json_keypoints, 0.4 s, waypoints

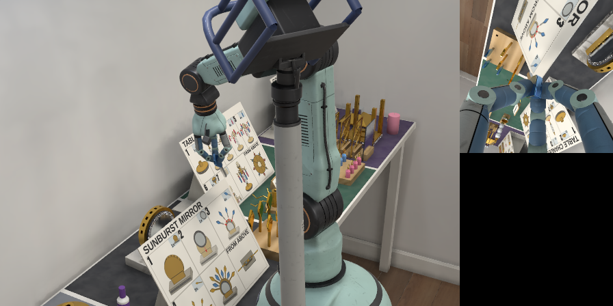R 324 -120 375, -5 -22 -97, 100 -5 -4, 2, tips 0 -13 146, 5 5 145, -5 5 146. Base. Camera -514 1253 1153, 45 -78 -43, -87 -50 -1
{"arm": {"points": [329.7, -93.6, 492.4, 313.1, -119.3, 375.8, 334.8, -120.3, 375.0], "thumb": [0.0, -12.5, 145.9], "index": [5.3, 5.0, 144.8], "middle": [-4.6, 5.0, 146.0]}, "base": [0.0, 0.0, 0.000]}

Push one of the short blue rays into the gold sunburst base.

{"arm": {"points": [413.6, -21.8, 476.8, 380.1, -65.6, 366.8, 434.8, -69.1, 365.2], "thumb": [0.0, 15.8, 126.6], "index": [-25.4, -15.1, 115.3], "middle": [26.7, -15.2, 113.6]}}
